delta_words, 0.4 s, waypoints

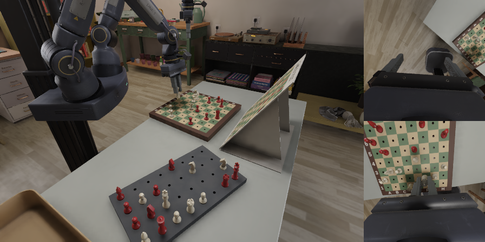R -27 347 790, 14 98 -11, -61 -1 -79, 15. L 31 179 1186, 0 100 0, -2 0 -100, 110. Base. Camera 468, -1 55 84, 100 2 0

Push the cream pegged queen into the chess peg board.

R right 8 down 33 away 30 tipaway 0 close 15 L right 0 B500500500
